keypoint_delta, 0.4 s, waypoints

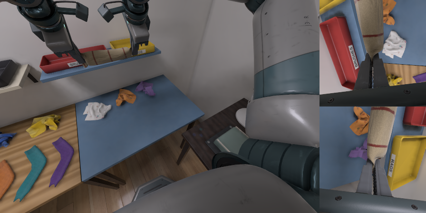R -113 201 499, -25 81 53, -35 -58 73, 4. L -316 200 420, -24 82 52, 35 57 -74, 4. Base. Head -23 49. Camera 650, 0 76 65, 100 0 0

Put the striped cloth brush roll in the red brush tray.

R500500500502502496499497503 L500500500501502496498497503 B500500510
